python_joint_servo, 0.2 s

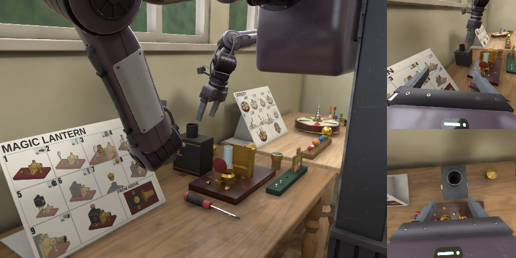R joints 65 61 -82 112 -65 -30 -49, 482 -240 1039, 34 1 -94, 2 -100 0, 80. L joints 49 76 -121 116 39 19 -148, 368 148 1053, 59 -78 -19, -80 -54 -26, 110. Torso joints 921. Base. Camera -179 750 1292, 57 -78 -25, -81 -59 2
right.servo_j([1.137, 1.063, -1.439, 1.951, -1.140, -0.529, -0.848])
right.gripper.move(0.080)
left.servo_j([0.859, 1.328, -2.117, 2.030, 0.680, 0.336, -2.578])
left.gripper.move(0.110)
torso.move(0.921)
base.move(0.000, 0.000, 0.000)

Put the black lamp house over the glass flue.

right.servo_j([1.149, 1.023, -1.425, 1.824, -1.104, -0.497, -0.943])
